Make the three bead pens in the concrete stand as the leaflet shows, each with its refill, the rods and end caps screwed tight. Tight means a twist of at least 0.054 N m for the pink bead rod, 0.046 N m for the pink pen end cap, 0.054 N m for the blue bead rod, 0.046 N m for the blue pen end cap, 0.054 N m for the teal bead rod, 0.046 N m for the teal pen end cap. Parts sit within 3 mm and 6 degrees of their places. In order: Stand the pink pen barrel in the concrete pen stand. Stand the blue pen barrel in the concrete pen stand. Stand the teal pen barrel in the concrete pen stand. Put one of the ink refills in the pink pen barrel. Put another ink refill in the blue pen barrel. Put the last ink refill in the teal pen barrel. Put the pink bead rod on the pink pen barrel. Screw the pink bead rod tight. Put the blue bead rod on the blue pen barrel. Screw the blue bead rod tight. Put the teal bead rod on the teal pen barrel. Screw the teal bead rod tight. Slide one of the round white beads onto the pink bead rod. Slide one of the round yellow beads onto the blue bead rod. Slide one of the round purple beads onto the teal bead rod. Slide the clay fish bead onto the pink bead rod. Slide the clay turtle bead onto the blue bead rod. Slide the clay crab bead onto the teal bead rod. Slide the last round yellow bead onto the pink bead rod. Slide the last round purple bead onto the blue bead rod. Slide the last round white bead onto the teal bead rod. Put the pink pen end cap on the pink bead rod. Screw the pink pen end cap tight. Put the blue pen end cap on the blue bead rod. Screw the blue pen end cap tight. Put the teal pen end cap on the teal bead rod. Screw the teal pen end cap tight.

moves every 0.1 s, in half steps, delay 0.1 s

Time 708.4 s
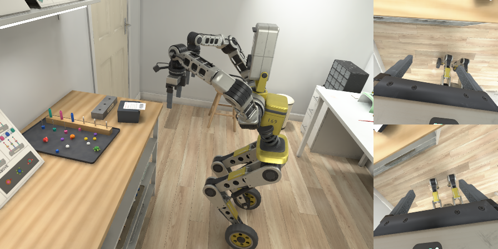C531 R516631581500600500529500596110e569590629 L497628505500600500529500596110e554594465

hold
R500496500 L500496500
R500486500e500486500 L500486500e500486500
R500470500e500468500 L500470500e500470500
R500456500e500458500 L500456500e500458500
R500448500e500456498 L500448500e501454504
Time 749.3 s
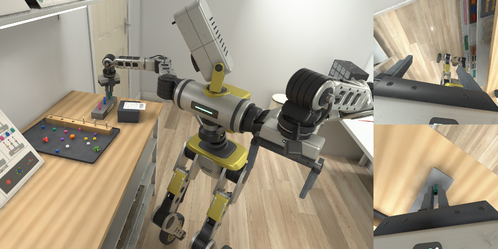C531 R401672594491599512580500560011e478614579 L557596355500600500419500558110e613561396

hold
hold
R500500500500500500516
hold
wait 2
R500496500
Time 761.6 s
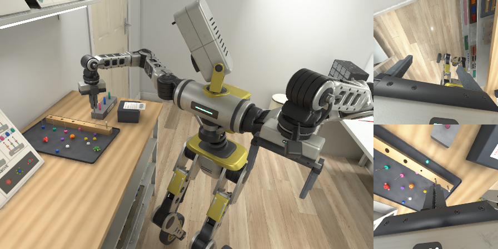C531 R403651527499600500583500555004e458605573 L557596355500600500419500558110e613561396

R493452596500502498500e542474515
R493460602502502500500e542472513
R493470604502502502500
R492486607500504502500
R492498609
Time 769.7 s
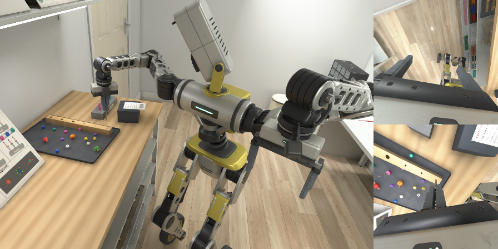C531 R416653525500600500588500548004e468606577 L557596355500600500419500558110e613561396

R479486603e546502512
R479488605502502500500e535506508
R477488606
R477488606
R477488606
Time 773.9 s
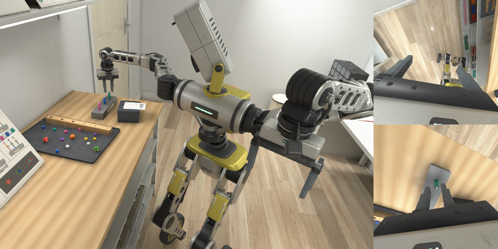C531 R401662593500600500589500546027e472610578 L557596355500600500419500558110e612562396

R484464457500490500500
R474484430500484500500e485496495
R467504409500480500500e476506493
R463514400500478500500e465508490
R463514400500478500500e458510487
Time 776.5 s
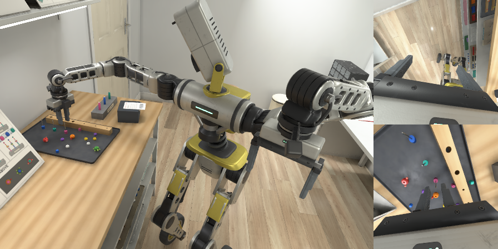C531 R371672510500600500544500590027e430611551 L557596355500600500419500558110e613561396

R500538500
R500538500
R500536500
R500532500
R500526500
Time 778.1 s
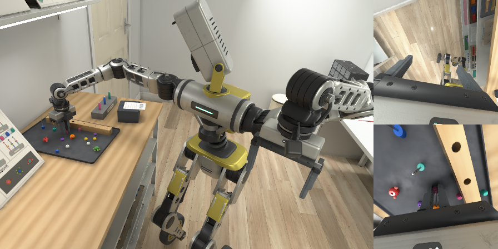C531 R371685510500600500544500590013e429612549 L557596355500600500419500558110e613561396

R503452505
R510438518
R519438539e529498538
R533450562e543502554
R543462578500498498500
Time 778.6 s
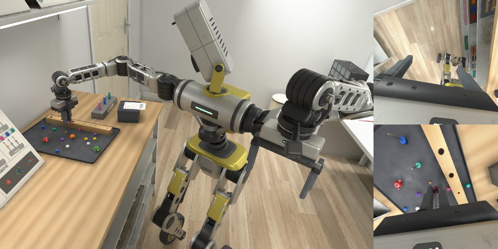C531 R375671518499600500544500590013e436611557 L557596355500600500419500558110e612562396

R546468586
R547470590
R549468589500498500500e566500548
R549468587
R547470588502498500500
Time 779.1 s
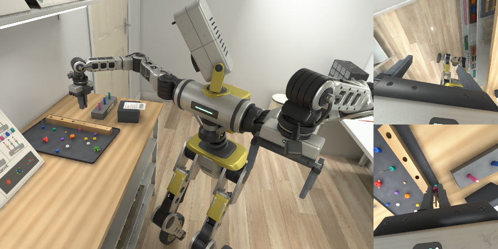C531 R388662541499600499542501591013e454610571 L557596355500600500419500558110e613561396

R544470586
R543472578500498498500e557500524
R534486560
R518506535
R507514513
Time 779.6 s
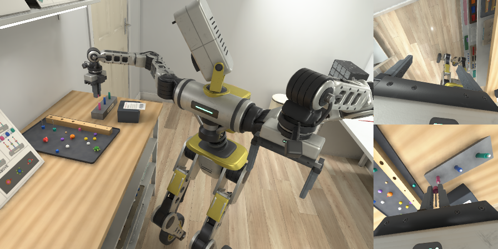C531 R397658559500600500541500591013e467609577 L557596355500600500419500558110e613561396

R501508504
hold
R500500500
hold
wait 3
R500512500
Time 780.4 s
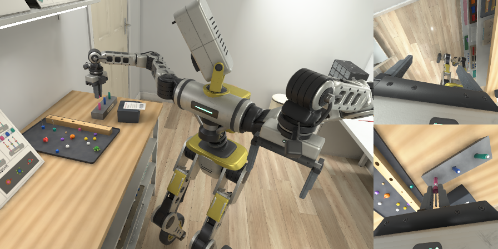C531 R397659559500600500541500591013e467609577 L557596355500600500419500558110e613561396

R500522500
R502528498
R502526498
R500520498
R500514500
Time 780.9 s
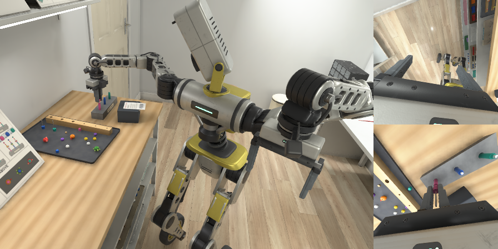C531 R398665559500600500541500591013e467610577 L557596355500600500419500558110e613561396

R500512500
R500510500
R500508500
hold
hold
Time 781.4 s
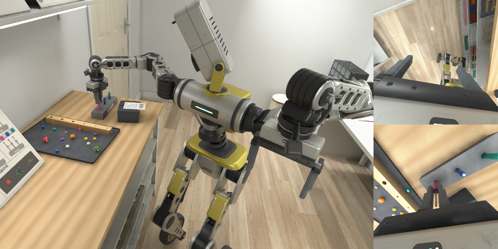C531 R398667559500600500541500591013e467611577 L557596355500600500419500558110e613561396

hold
R500506500500516502500
R500508500500536502500e502508502
R500508500500568500500e502508500
R500508500500594500500e498504500
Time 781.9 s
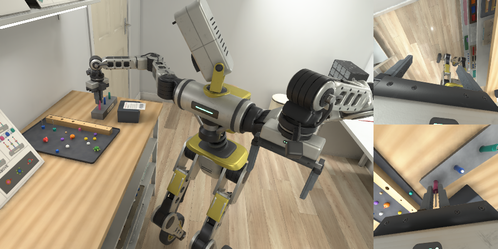C531 R398667559500600500570500571013e468611577 L557596355500600500419500558110e613562396

R500508500500606500500e500502500
R500508500498610500500e500502500
R500508502498610500500e500502500
R500508500500610500500e500502500
R500508500500610500500e500502500
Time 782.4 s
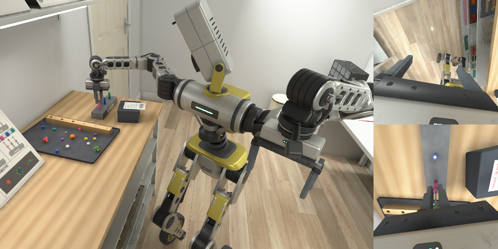C531 R398667559500600500600500490013e468611577 L557596355500600500419500558110e613561396

R498508500500610500500e500502500
R498508500498610500500e500502500
R498508500500610500500e500502500
R500508500500610500500e500502500
R500508500500610500500e500502500
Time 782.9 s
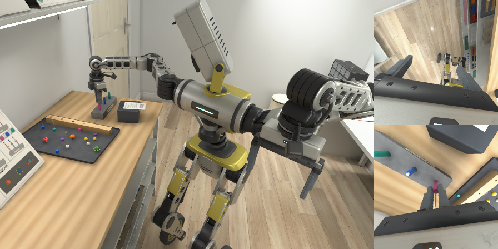C531 R398667559500600500546500411013e468612577 L557596355500600500419500558110e612561396

R498508500500610500500e500502500
R498508500500610500500
R500508500500610500500e498498500
R500508500500610500500e502504500
R500508500500612500500e498504500
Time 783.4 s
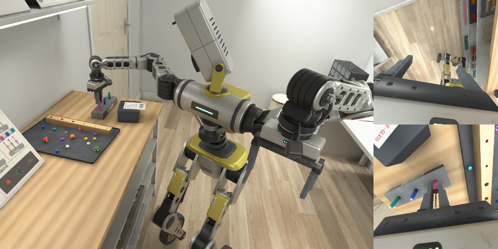C531 R398667559500600500450500413013e468612577 L557596355500600500419500558110e612561396

R498508502500612500500e500502500
R498508502500610500500e500502500
R500508500500610500500e500502500
R500508500500610500500e500502500
R500508500500610500500e500502500
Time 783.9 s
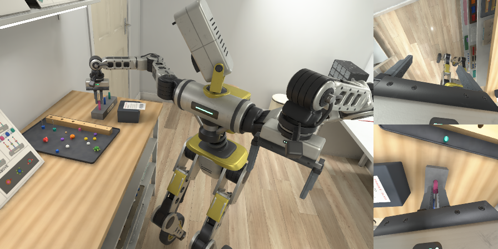C531 R398667559500600500400500495013e468612577 L557596355500600500419500558110e612562396

R500508500500610500500e500502500
R500508500500610500500e500502500
R498508500500610500500e500500500
R498508500498602500500e500502500
R500508502498566500500
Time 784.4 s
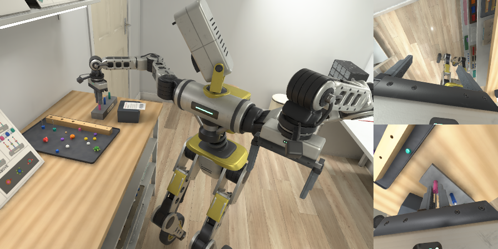C531 R398667559500600500440500580013e468612577 L557596355500600500419500558110e612561396

R500508502500526500500
hold
hold
R500504500500484498510
R500500500500464498500
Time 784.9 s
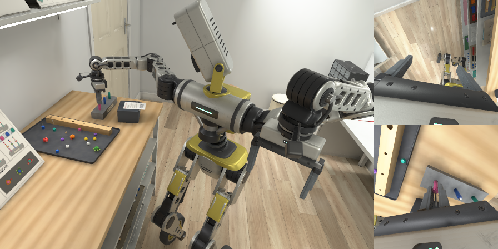C531 R398667559500600500446500584023e468612577 L557596355500600500419500558110e612562396

R500498500500432500500e500500502
R500496500500404502500
R500500500500392500500e498500500
R500502500500390500500
R500500500500388500500e500502502
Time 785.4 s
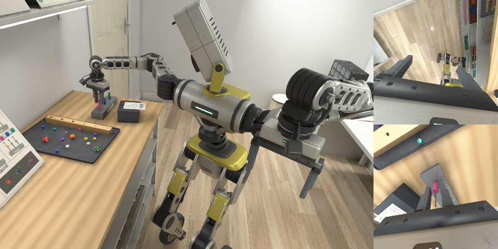C531 R398667559500600500402500518023e468611577 L557596355500600500419500558110e612561396

R500500502500388500500
R498500500500388500500e498502500
R500500500500388500500
R500500500500388500500e500502502
R500500500500390500500
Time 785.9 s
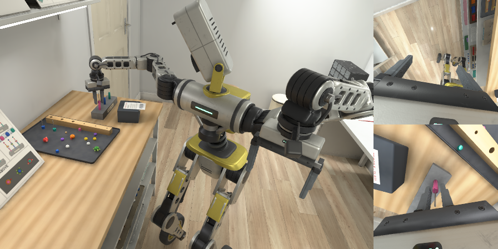C531 R398667559500600500434500425023e468611577 L557596355500600500419500558110e612561396

R500500500500390500500e498502500
R500500500500388500500
R500500500500388500500e498502500
R500500500500390500500
R500500500500390500500e502502502
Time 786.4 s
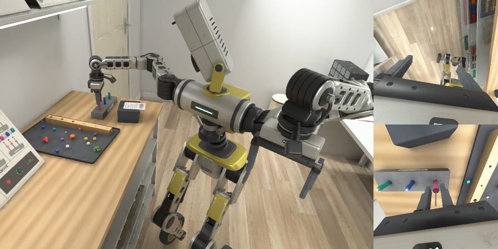C531 R398667559500600500529500404023e468611577 L557596355500600500419500558110e612561396

R500500500500388500500
R500500500500388500500e500504502
R500500500500388500500
R500500500500388500500e498502500
R500500500500390500500
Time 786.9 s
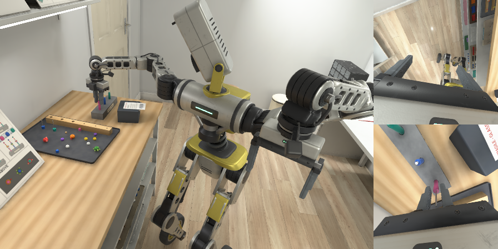C531 R398667559500600500599500485023e468611577 L557596355500600500419500558110e612561396

R500502500500390500500e500502502
R500500500500388500500
R500500500500388498500e500502500
R500500500500388498500
R500500500500388500500e498502500
